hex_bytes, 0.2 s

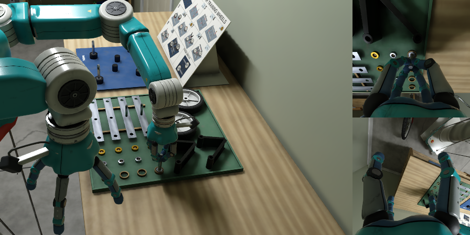R -123 503 439, -1 100 0, 12 0 99, 126, tips 0 -73 123, 72 0 123, 0 72 123, -72 0 123. L 21 761 806, 0 100 1, 87 0 -50, 5, tips 0 10 123, 10 0 124, 0 -8 123, -8 0 124. Base. Camera 1677, 5 61 79, 100 -9 0

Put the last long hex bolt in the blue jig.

8008008008008008000008008008008008008008008008008008008008027FD72A800800800FFF800800800800800800800800800800800800800800800
